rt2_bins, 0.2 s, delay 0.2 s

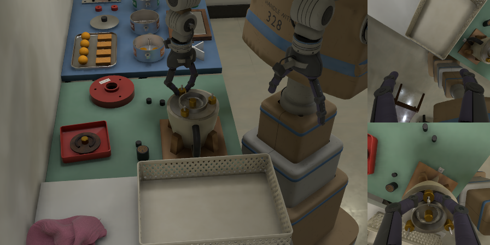R 328 -202 171, 0 0 -100, -99 13 0, 18, tips 0 -18 145, 0 17 146. L 332 222 381, 0 0 -100, 0 -100 0, 126, tips 0 75 146, 0 -74 147. Base. Camera 1102 774 1103, -47 -59 -65, -78 63 0

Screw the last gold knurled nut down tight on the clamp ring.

0 128 128 129 128 128 128 241 128 110 135 128 154 142 128 128 128 128 128 128 0 128 128 128 128 128 128 128 128 128
